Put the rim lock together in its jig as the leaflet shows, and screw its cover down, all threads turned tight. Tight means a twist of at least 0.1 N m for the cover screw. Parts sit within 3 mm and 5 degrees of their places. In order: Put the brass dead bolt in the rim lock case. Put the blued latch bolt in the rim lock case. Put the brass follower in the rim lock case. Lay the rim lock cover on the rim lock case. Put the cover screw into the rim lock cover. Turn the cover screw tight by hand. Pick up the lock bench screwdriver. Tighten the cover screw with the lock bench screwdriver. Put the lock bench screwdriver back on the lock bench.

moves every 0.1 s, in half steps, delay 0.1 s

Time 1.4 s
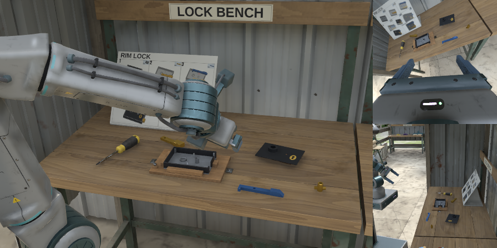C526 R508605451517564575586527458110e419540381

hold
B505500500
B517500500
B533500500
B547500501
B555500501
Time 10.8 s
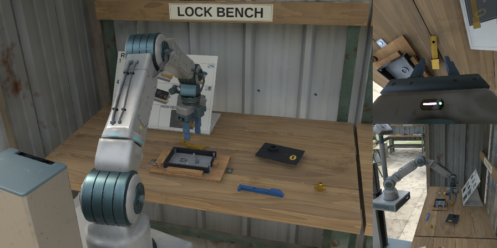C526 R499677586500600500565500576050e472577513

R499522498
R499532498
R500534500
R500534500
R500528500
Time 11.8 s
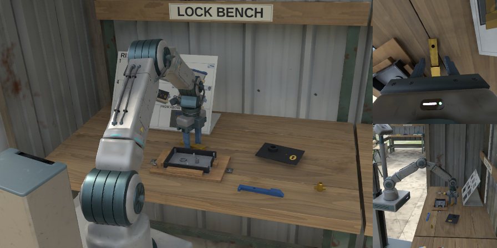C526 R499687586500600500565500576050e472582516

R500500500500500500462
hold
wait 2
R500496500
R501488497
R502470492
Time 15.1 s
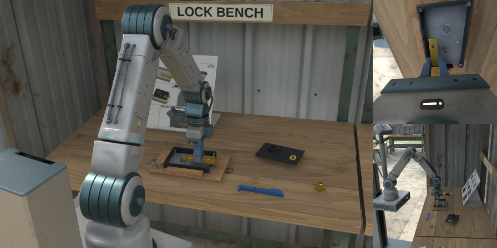C526 R504677545500600499531500595017e475555490

R500510500
R500510500
R500510500
R500510500
R500510500
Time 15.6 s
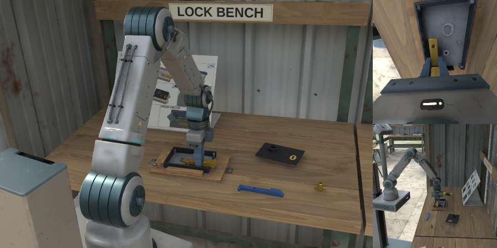C526 R504680545500600499531500595017e476557492

R500510500
R500510500
R500510500
R500508500
R500504500
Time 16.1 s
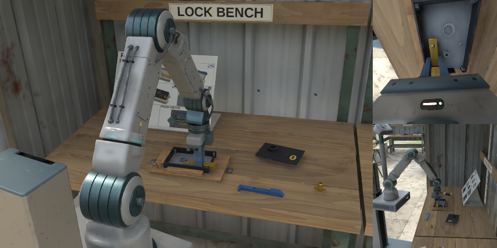C526 R504683545500600499531500595017e477558493

R500502500
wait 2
R500502500500500500510
R500502500500500500503
hold
R500500500
R499492498
R499480498
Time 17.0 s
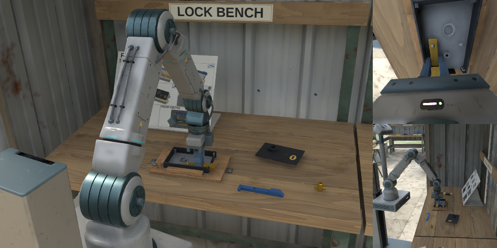C526 R504683545500600500531500595020e477558493

R504462495
R514448492
R533442482500500500526
R556448465500502500500
R578464450e529482457
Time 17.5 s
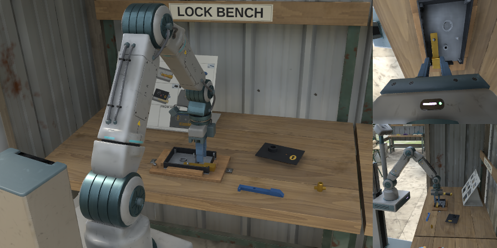C526 R508672542500600500531500595047e477552485

R591480441500504500500
R599492439
R599498439500504500500
R599500439
R600502436500502500500
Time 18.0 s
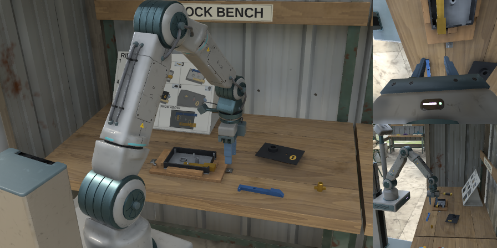C526 R532668527500600500534500594046e487552478

R599504439500504500500
R599510439
R590516444
R578526450500502500500
R556530465
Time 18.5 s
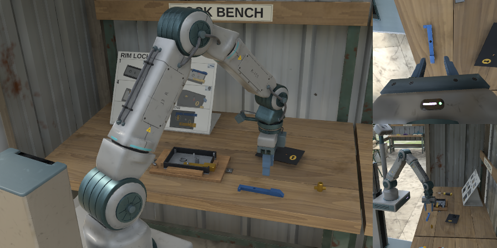C526 R557670511500600500536500593046e500557474

R532528480
R514520492
R504512498
R500506500
hold
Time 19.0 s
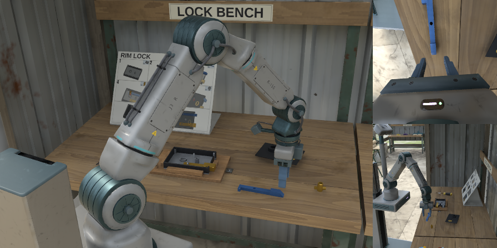C526 R563676507500600500537500593046e505560475

hold
hold
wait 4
R500502500500502500500
R499504498
R501512497
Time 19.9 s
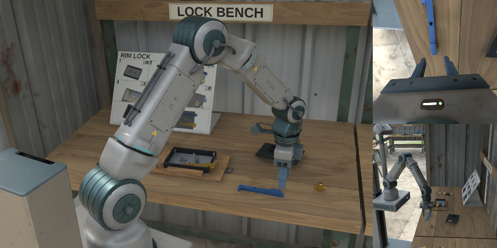C526 R563676507500600500538500593046e505560475

R500520496500502500500
R501530497
R499534498
R500532500
R500526500
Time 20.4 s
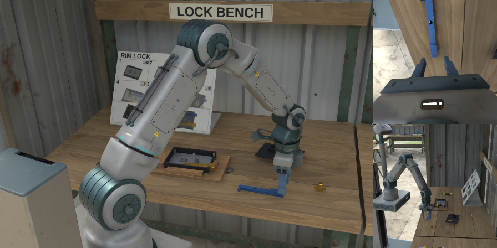C526 R563682507500600500539500592046e507563476

R500516500
R500508500
hold
hold
R500500500500500500460
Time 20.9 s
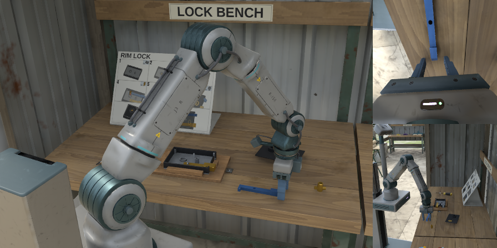C526 R563686507500600500538500592046e508565477

R500500500500500500460
R500500500500500500462
hold
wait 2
R500494500
R500488500
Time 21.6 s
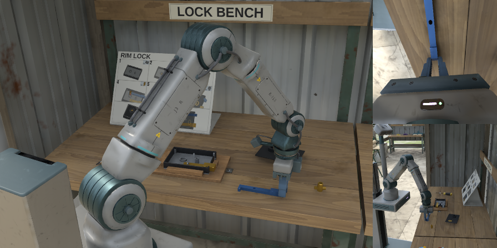C526 R563686507500600500538500592015e508564477

R496470505
R489454513
R472444532501498502500
R456444549
R439456568500498500500e457478510
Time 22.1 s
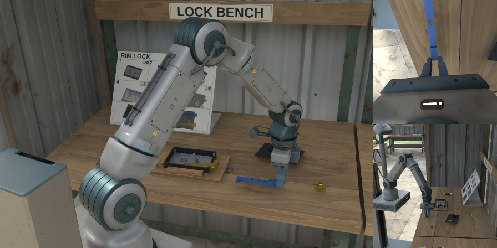C526 R561678510500600500538500592015e504560476

R429472578500496500500
R425488584
R424496585501496502500
R424500585501496502500
R424500585500496500500
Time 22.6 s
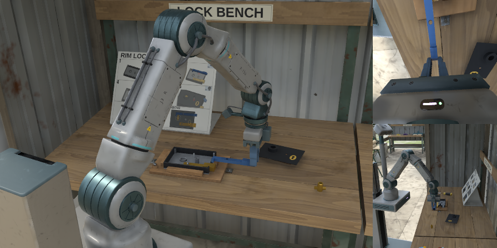C526 R543671530500600500535500594015e493557482

R425502584500496500500
R429504582501496502500
R438508570503496501500
R450512555
R469512535
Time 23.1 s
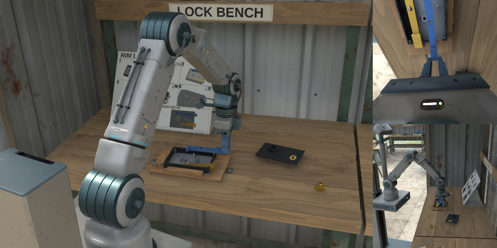C526 R524672551500600500532500595015e485560492

R485510518
R497506506
R500502500
hold
hold
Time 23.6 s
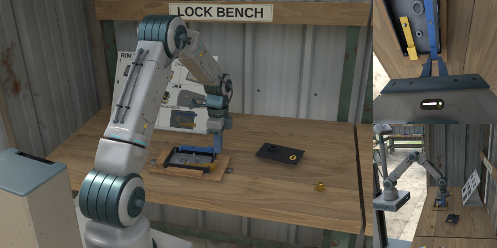C526 R520675556500600501532499595015e483562495

R500498500
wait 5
R500500500498500501500
hold
R500502500498502501500
R499506498
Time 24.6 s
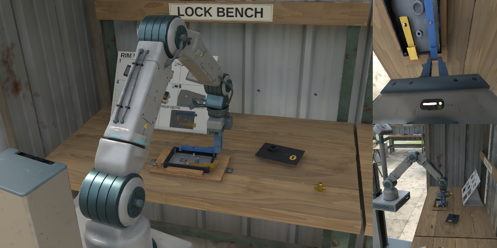C526 R520675556500600500532500595015e483563496

R499508498
R500510500
R500510500
R500510500
R500508500
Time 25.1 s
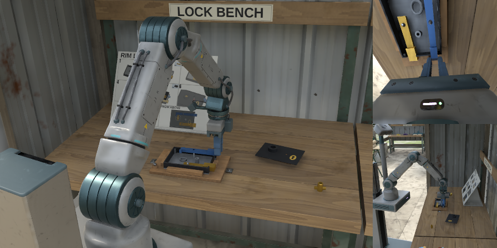C526 R520677556500600500533500595015e484564497

R500508500
R499510498500502500500
R499510498499502498500
R497508499
R498506501499500498500
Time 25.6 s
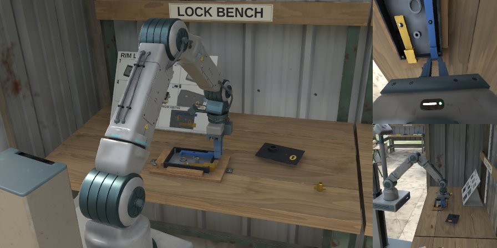C526 R520680556501600499533500594015e484565498

R500504500
R500502500
hold
hold
R500500500499500498510
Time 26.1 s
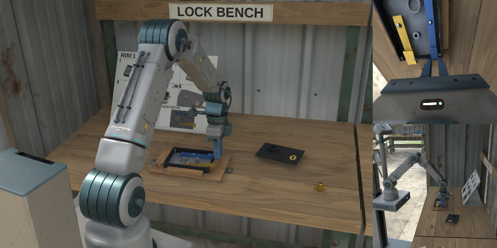C526 R520681556502600499534501594015e483565499

hold
hold
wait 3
R500498500
R500486500
R502472499
